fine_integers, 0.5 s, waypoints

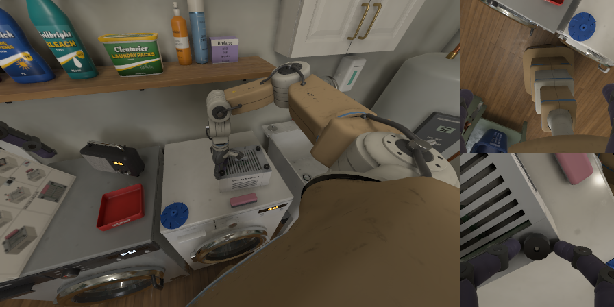R 395 -331 128, 1 0 -100, -40 92 0, 33, tips 0 -25 146, 0 25 146. L 398 95 485, 0 0 -100, 0 -100 0, 126, tips 0 75 146, 0 -74 147. Base. Head -45 44. Camera 75 -60 646, 51 -51 -70, -71 -71 0
39545,-33114,12760,-6351,30719,-42,3307,0,-2511,14610,0,2456,14646,39779,9504,48533,-31393,2,51,12610,0,7456,14601,0,-7407,14654,0,0,0,-7841,7688

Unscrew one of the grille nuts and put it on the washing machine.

39596,-33137,12731,11967,29049,25,3301,0,-2520,14608,0,2475,14645,39824,9485,48567,-31400,3,47,12610,0,7457,14601,0,-7407,14654,-3,-8,-2,-7834,7683
